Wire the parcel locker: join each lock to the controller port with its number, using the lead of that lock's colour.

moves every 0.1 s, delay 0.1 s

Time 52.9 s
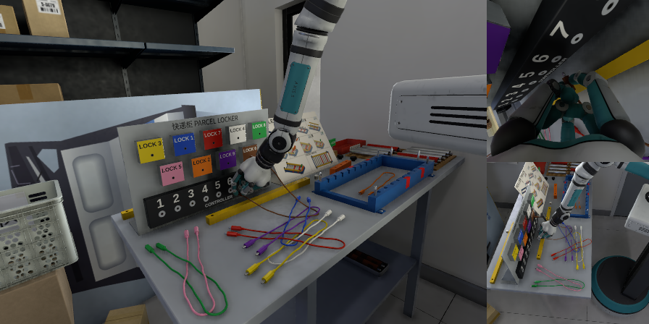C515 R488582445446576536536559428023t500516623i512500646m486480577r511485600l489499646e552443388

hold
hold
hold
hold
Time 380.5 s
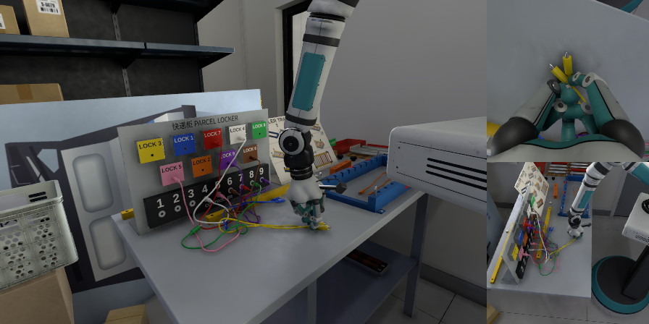C515 R540594407517599502401517499025t500516621i510501645m485479575r512485597l493500643e557438377

R521500498
R512500498
R505500499
hold
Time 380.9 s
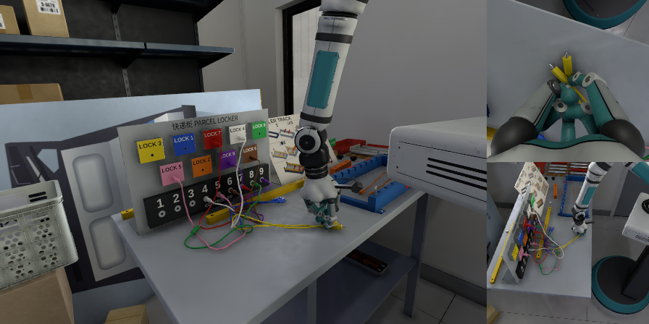C515 R549594407517599501401517501025t500516622i510501645m485479575r512485597l493500643e561436379

hold
hold
Ri500498498l499499499
Ri508497501l492497501
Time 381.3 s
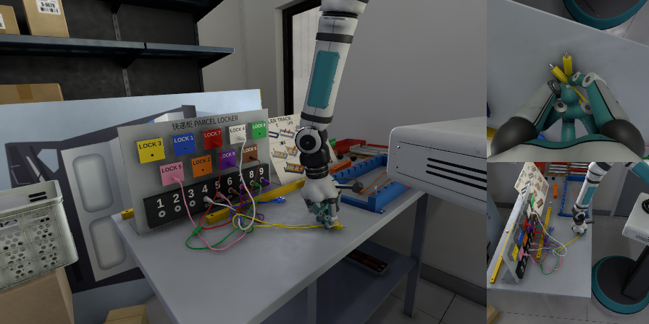C515 R549594407517599501401517501025t500516621i510501645m485479575r512485597l493500643e561436379

hold
R500499500500500500500i508497500l492497500
Rt500511481i508497500l492498500
Rt500512480i508497500l492497500
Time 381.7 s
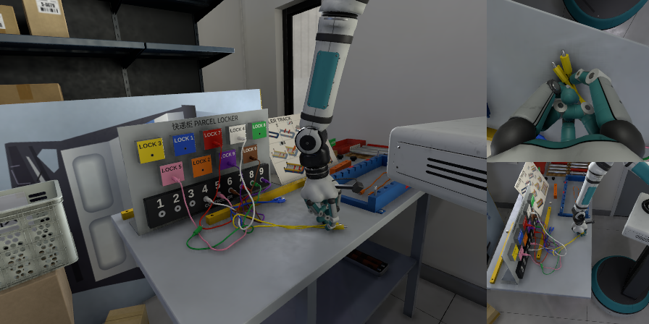C515 R549594407517598501401517501025t500516623i516499644m485479575r512485597l486498644e561437379

Rt500512480i508496499l492496500
Rt500511483i509494501l490495502
Ri511494502l488495502
Ri512494503l487495503
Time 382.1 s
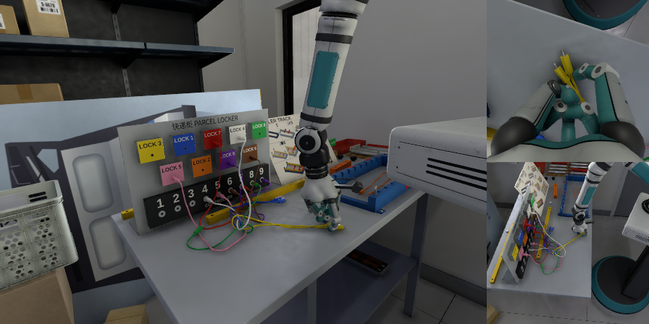C515 R549594407517598501402517501025t500517622i525494644m485479575r512485597l476494644e561437379

Rt500511482
Rt500512481
R501498499t500512479i506498501
R501490499t500512478i507497501l499499500
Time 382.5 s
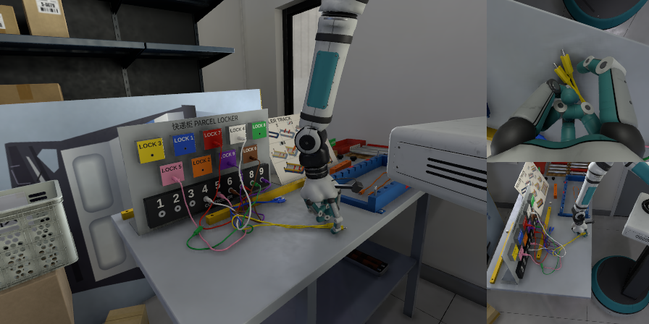C515 R549594407517598501402517501024t500516623i535489646m485479575r512485597l464489647e561437379

R501481499t500512476i503499501
R501476499i499500500m502503516
R501476499t500513477i497501500
R501477500m502502516
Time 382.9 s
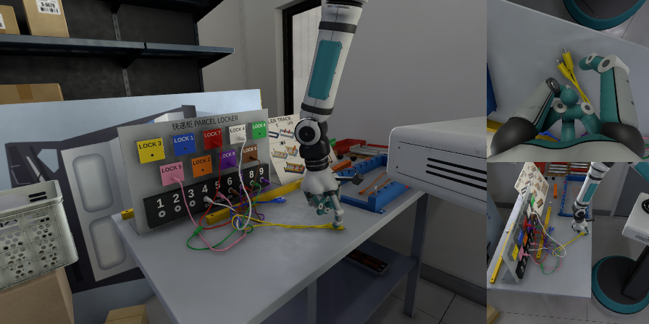C515 R549587407517599501401517501025t500515621i540487647m485479574r512485596l463488647e563431376

R501479500
R501487500
hold
R501499499
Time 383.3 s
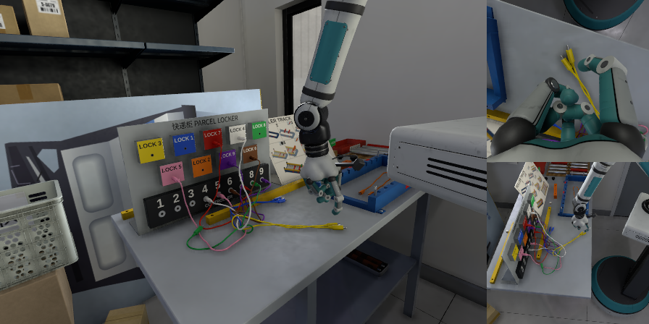C515 R549579407517599502401517501024t500515623i537488647m485479574r512485596l463488647e567426372

hold
Rt500506497i490503500l510503500
Rt500513478i492503502l508503502
Ri492503502l508503502
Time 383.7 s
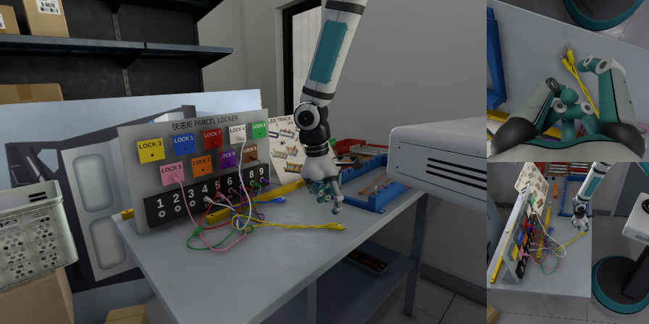C515 R549579407517598501402517501024t500514626i533489647m485479574r512485597l467489647e567426372

Ri492503501l508503501
Ri490503499l510503499
Ri488504498l511503498
Ri490503498l509503498
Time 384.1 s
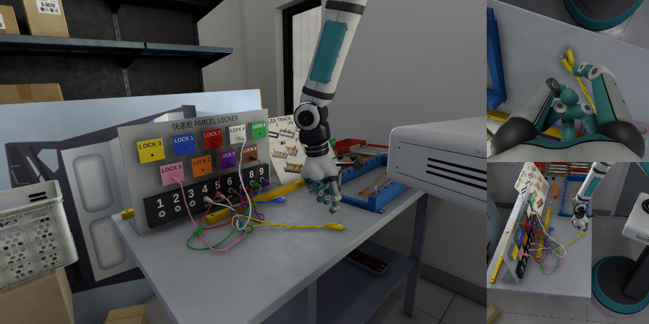C515 R549579407517598501402517501025t500516622i522493648m485479574r512485596l479493648e567426372

hold
Rt500512482i497501499
hold
hold
R489492498
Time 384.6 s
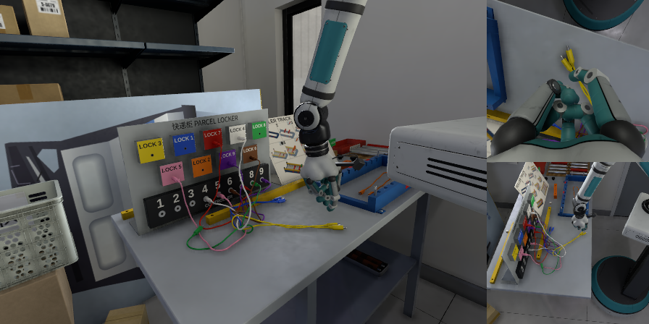C515 R549579407517598501402517501025t500516622i515495647m485479575r512485597l484495647e567426372

R475484497500499500500
R461480495501491499500t500512479
R453481493502483498500
R447482493503477496500t500511483
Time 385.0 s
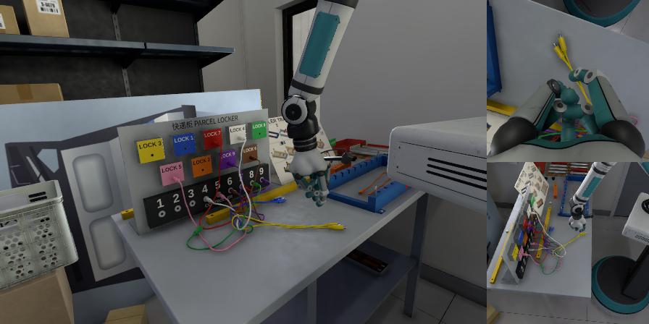C515 R538574406518598503402518495025t500516621i515495647m485479575r512485597l484495647e564424367

R444483492504475494500
R444485490504474492500t500511482
R444488487505473491500m502503515
R444491485506473490500t500512480
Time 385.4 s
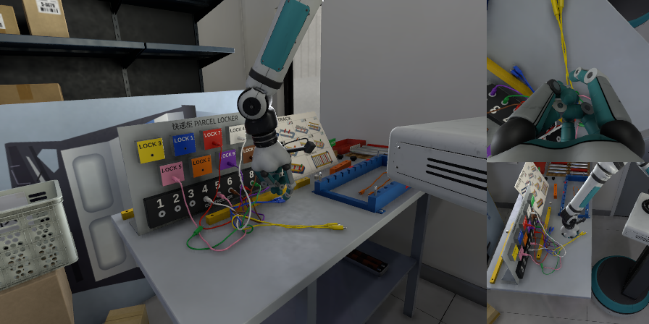C515 R514567402523596516412528461025t500516622i515495647m485479575r512485597l484495647e553426358

R444494482506474488500t500512479
R445497478507475487500
R446501475509476487500t500511482
R447505475510478488500t500511483
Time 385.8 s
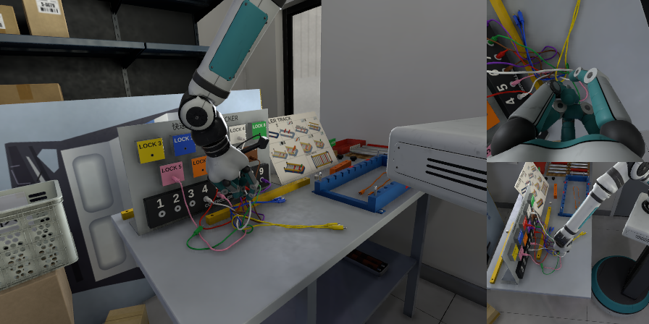C515 R489564394530588536441547435025t500516621i515495647m485479575r512485597l484495647e539436348

R447509479510481490500
R448514491511486493500t500511481
R451519504511490496500
R462526517509495498500t500512479
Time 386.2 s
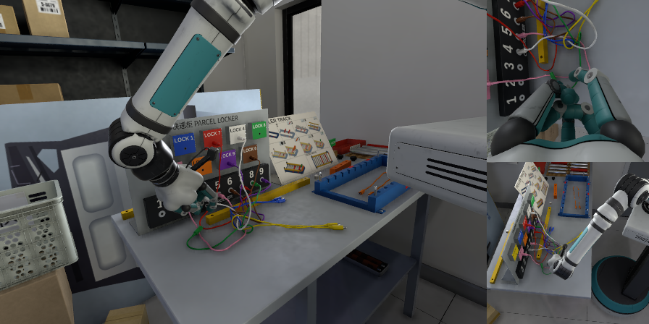C515 R465568385530576558469565431025t500516622i515495647m485479575r512485597l484495647e525456337

R474530524508499500500
R488528522506500500500t500511482
R498523514t500511483
R501513507501500501500
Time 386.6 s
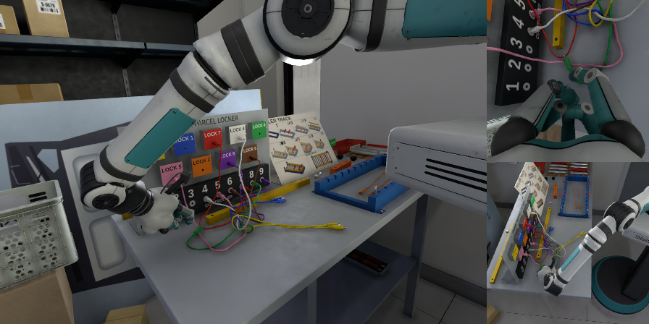C515 R452580393529567568474574438025t500516621i515495647m485479575r512485597l484495647e519482338

hold
Rt500512480
Rt500512479
R503500502
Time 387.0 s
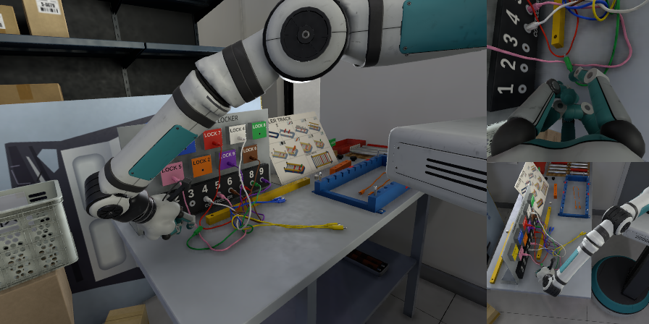C515 R451583395529567568473574438025t500516622i515495647m485479575r512485597l484495647e519486338

R507505510497504502500t500511483
R512512519494507503500
R514517522494507503500
R513520520495506503500t500511482
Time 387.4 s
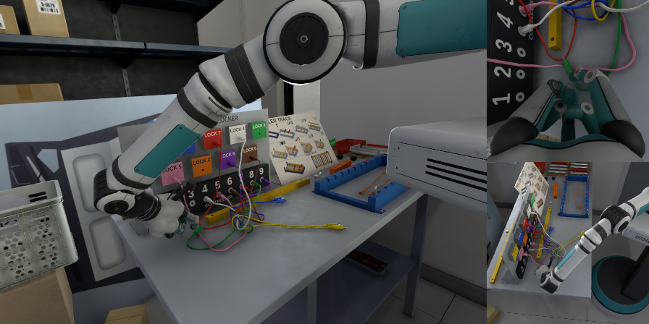C515 R454586399531571564469571437025t500516622i515495647m485479575r512485597l484495647e519487342

R509517513497504502500t500512481
R506513506t500512479
R503506501
Rt500511483
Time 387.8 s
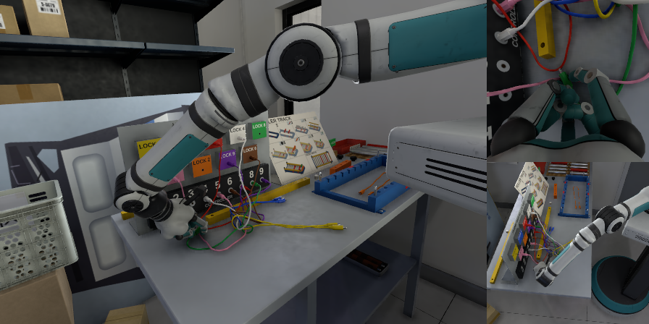C515 R457594405533575558463567435025t500516621i515495647m485479575r512485597l484495647e520493347

hold
hold
Rt500511482i501501501
Rt500512481
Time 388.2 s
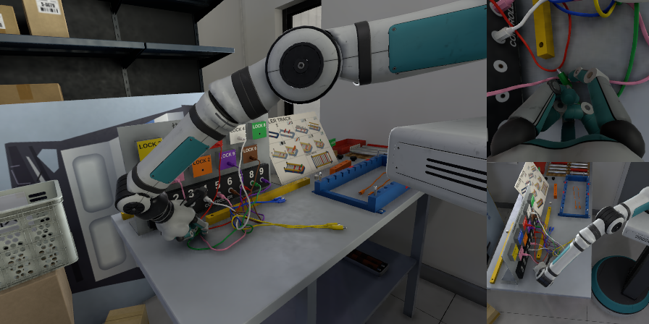C515 R457595405533574558463567435025t500516622i515495646m485479575r512485597l485495647e520493347

Rt500512479l500501501
Ri501501500l510504497
Rt500511483i487505495l514505494
Ri486505493l513505493
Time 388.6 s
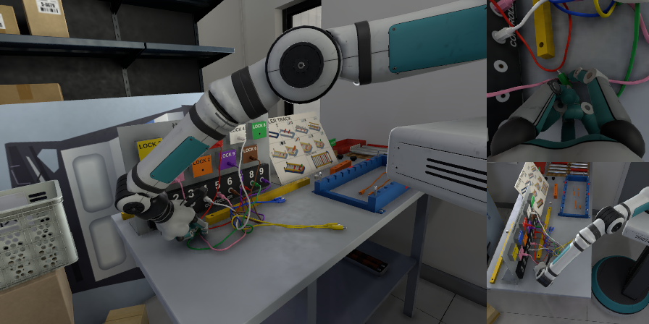C515 R457595405533574558463567435025t500517621i515495647m485479575r512485597l486495647e520493347

Ri487505493l507503496
R501500499t500511482i488505493l508502495
Rt500511481
Rt500512479l508501495
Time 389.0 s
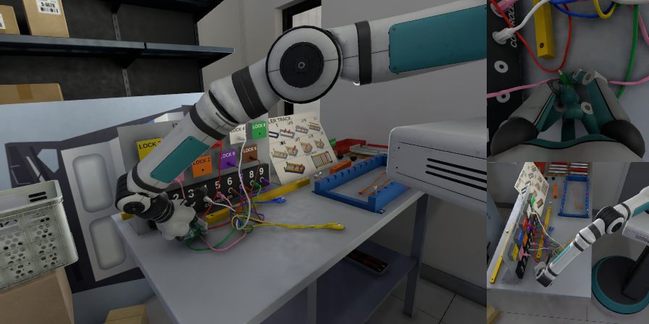C515 R457595405533574558463567436025t500516622i513496647m485479575r512485597l490497646e520493347

Ri489505493
Rt500511483
Ri489506494
hold
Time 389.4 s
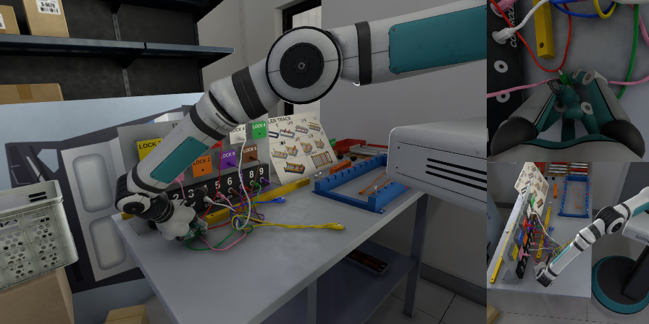C515 R457595405533574558463567436025t500516621i513496646m485479575r512485597l489497645e520494347

hold
R504488500
R507476500500500501500
R510465496501502502500t500512480
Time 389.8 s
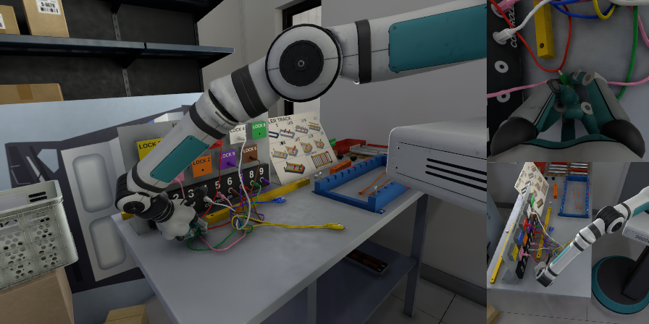C515 R458593405533574558463567435025t500516622i513498647m485479575r512485597l489498645e520491347

R515461491501504503500t500511483
R518462486501505504500i490501495
R521465482501504504500
R522467481500501501500t500511482i490500495
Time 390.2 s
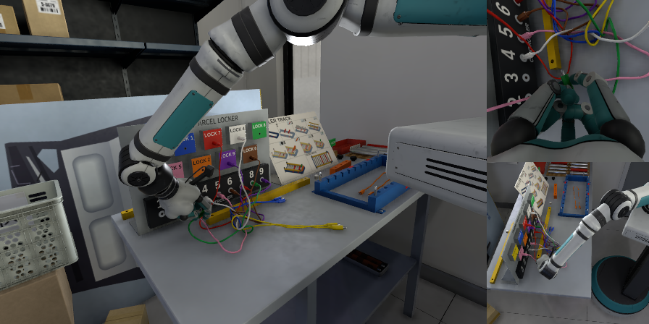C515 R463578402532575558457566438025t500516622i513500646m485479575r512485597l489498645e523469346

R525469482499498497500t500512481l508501496
R529472488498498495500t500512480
R533475495498498494500
R536480505498499494500
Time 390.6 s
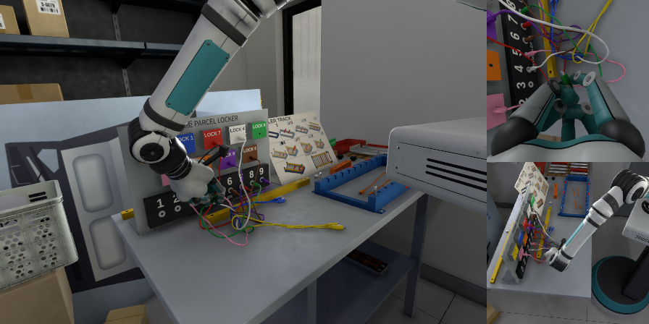C515 R474565396533575557459566437025t500517621i513500646m485479575r512485597l489499645e529450343

R537485513498501495500
R537489520497502495500
R536492523497502495500
R534491524498502496500
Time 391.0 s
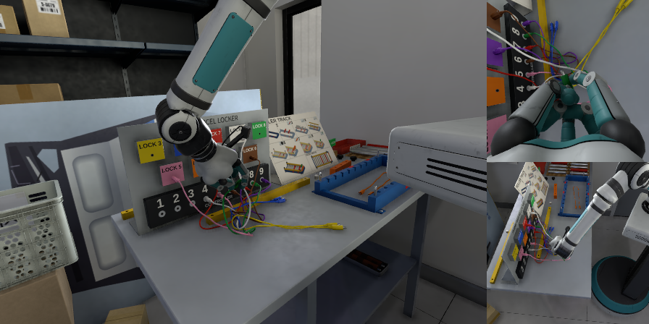C515 R490558401538574555464567435025t500516622i513500646m485479575r512485597l489499645e536439346

R533488524499503497500
R533486523499503498500
R532483523498502499500
R532480522
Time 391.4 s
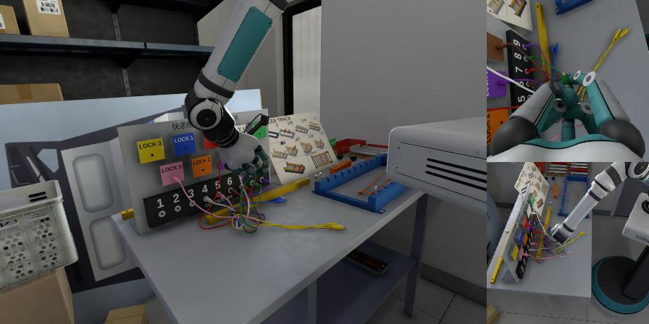C515 R505553413544574551465567434025t500517621i513500646m485479575r512485597l489499645e543434352

R531479521499502499500
R530477520
R529476521500502501500
R528475522501502502500
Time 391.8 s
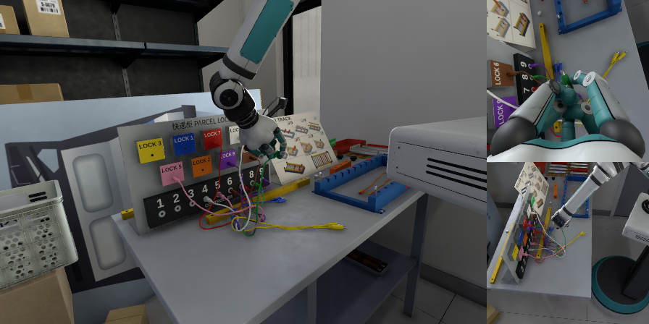C515 R518544423546575549464565433025t500516622i513500646m485479575r512485597l489499645e552426356

R526475524501502501500
R521476527502502502500
R515478531503502503500
R504483535504501503500
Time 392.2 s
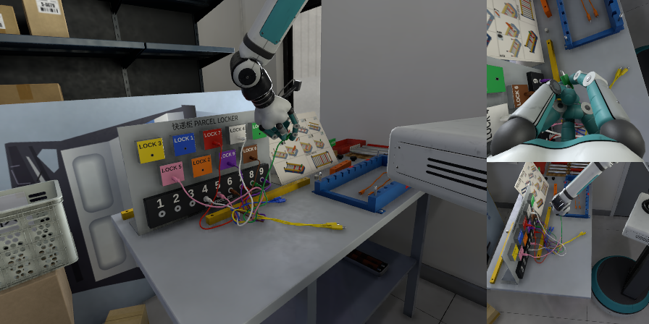C515 R529533436544575548459565436025t500517622i513500646m485479575r512485597l489499645e563420359

R495489538504501503500
R497493539503501503500
R505496538503502502500
R511499533503503501500
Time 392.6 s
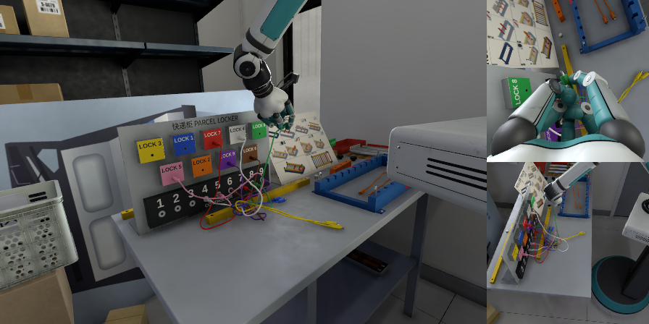C515 R527529451542575551456566439025t500516622i513500646m485479575r512485597l489499645e563423364

R511502525502501501500
R504504513502492501500
R496504502502482501500
R494503496502475501500
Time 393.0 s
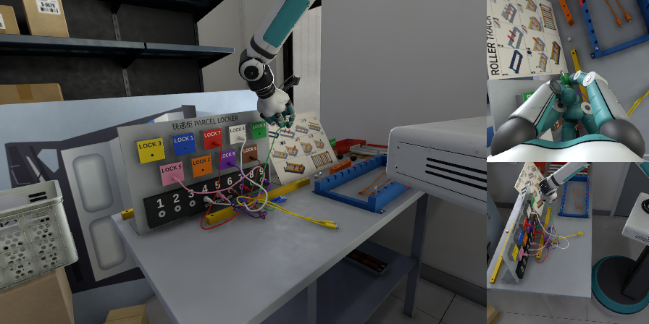C515 R530530463540574554456567440025t500517622i513500646m485479575r512485597l489499645e564426369

R496503495502471502500
R497503496501469503500
R497503497500469504500
R497503499498470505500
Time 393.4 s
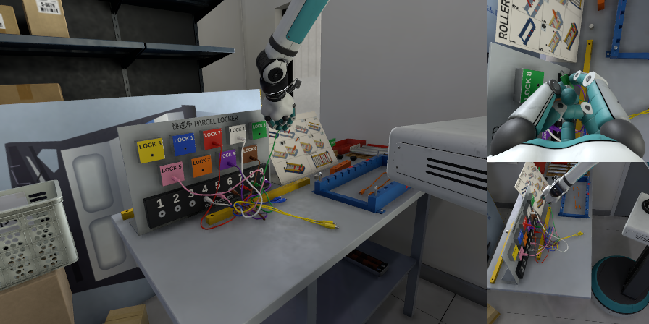C515 R526532462512574567483568428025t500517621i513500646m485479575r512485597l489499645e570418364

R497503500497470505500
R496503502497470505500
R496503504496470506500
R496503506495470505500
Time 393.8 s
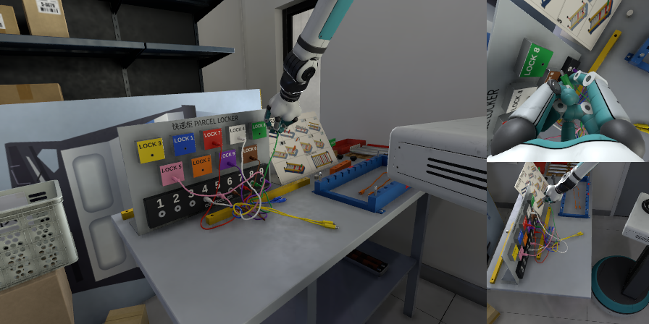C515 R523534462477576561513565425025t500516622i513500646m485479575r512485597l489499645e579415364

R495503509496472504500
R493504512497480503500
R492504513498489502500
R494502508499495501500
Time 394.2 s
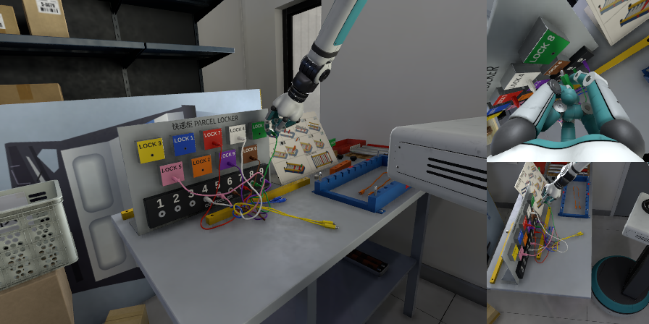C515 R518537466452578540540561431025t500517621i512500646m485479575r512485597l489499645e582420374

hold
hold
hold
Ri488500495l512501495
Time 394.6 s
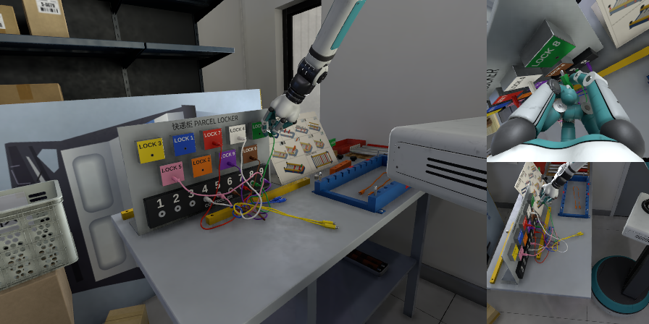C515 R517537467450578539541560432025t500516623i512500646m485479575r512485597l489499645e582420374

Rt500512480i482501489l516502491
Rt500511483
hold
hold
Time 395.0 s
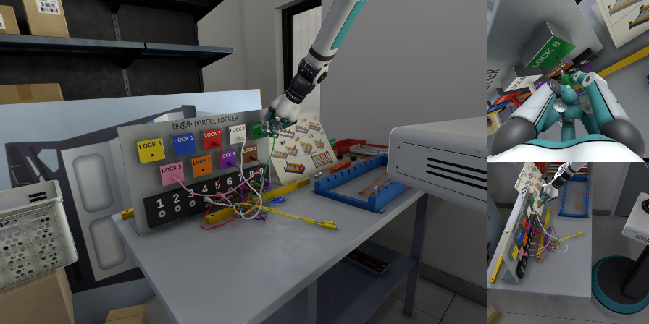C515 R517537467450578539541561432025t500517622i512500646m485479575r512485597l490499646e582420375

Rt500511482i483500490
Rt500512481
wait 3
R498499502496499498500
R496500506493499496500
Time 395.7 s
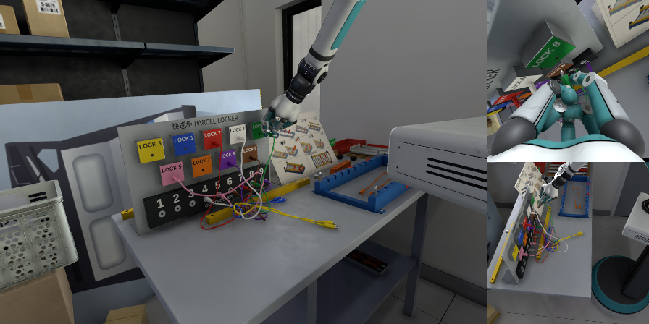C515 R517537467450578539541561432025t500517622i512500646m485479575r512485597l489499646e582420375

R496501508491499495500
R496501507491499495500
R498500505494499497500
R500499501497500499500
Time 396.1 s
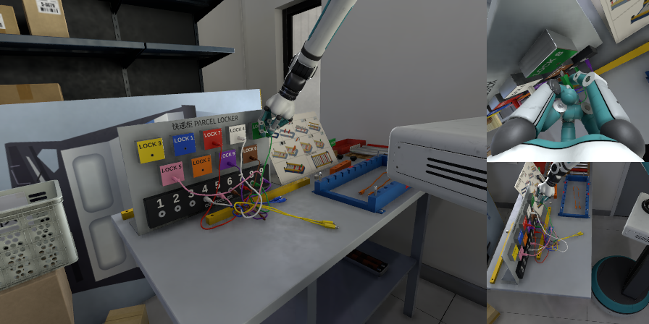C515 R515538470456585528546549426025t500516623i512500646m485479575r512485597l489499646e579424379

hold
hold
R499500500
R497501502
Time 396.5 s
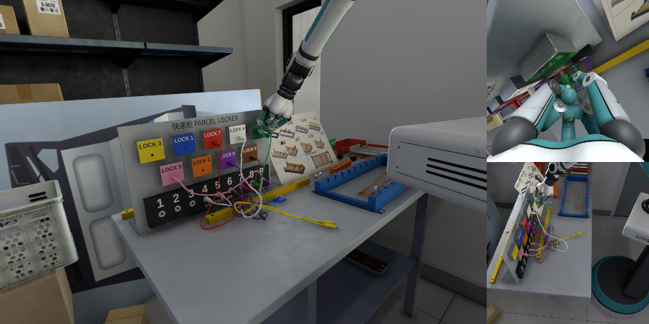C515 R514538470457586526547546425025t500517622i512500646m485479575r512485597l489499646e579425380

R497500503
R498498503
R499498502
R499498502
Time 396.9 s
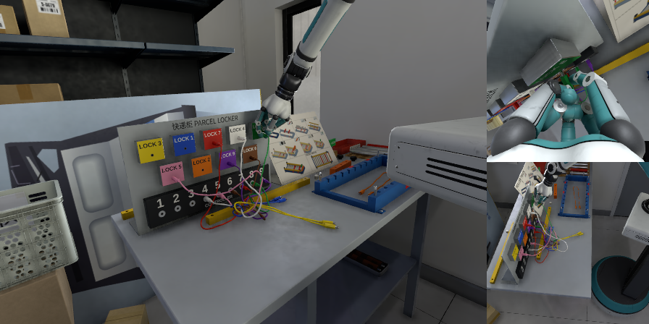C515 R513539472457586526547546425025t500517622i512500646m485479575r512485597l489499646e578426380

hold
hold
hold
R502498503
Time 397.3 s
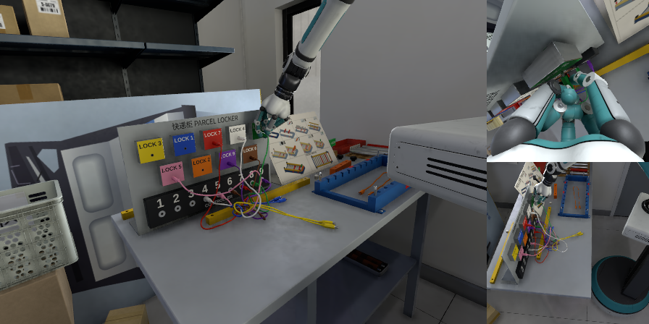C515 R512539472457586526547546424025t500516623i512501646m485479575r512485597l489500645e578427381

R503497505
R503497504
R501496503
R499496501
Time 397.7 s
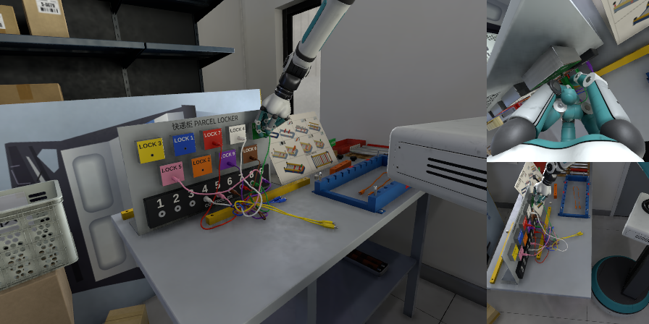C515 R513538473457586525547546424025t500517622i511502645m485479575r512485597l489502645e578427381

R497497499
R497498499
R499499501
R502497504
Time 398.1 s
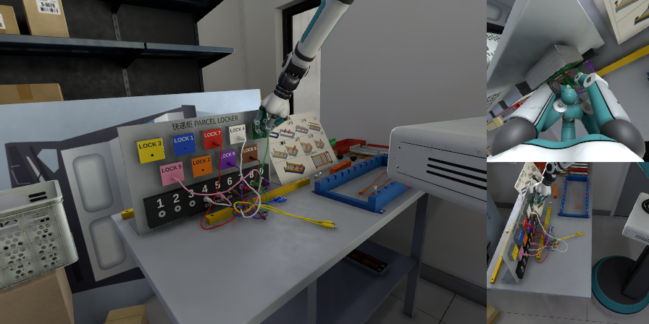C515 R512538473457586525547546424025t500516623i512503645m485479575r512485597l489502645e578427381

R505495505
R504496505
R502499503
R501500502501500500500
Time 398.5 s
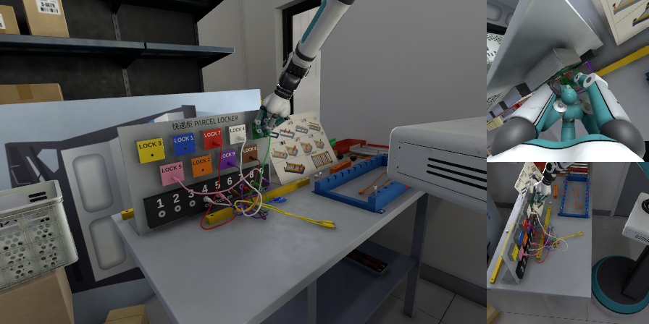C515 R513538474457587525547546424025t500517622i511503645m485479575r512485597l489504645e578428382

R501498502
R501496502
R501495502
hold
